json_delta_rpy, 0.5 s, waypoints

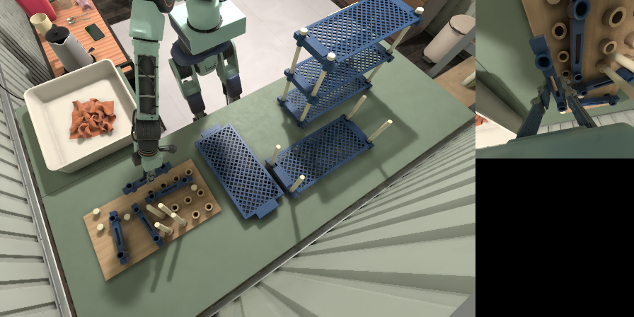R 445 -506 873, 1 -34 -94, 100 4 0, 22. Base. Camera 887 -389 1738, -34 23 -91, 53 84 1

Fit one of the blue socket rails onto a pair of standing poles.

{"arm": {"position": {"x": -0.4, "y": -0.5, "z": 0.2}, "grip": 0.01}, "base": {"forward": 0.1, "left": 44.0, "turn_left": 0.0}}
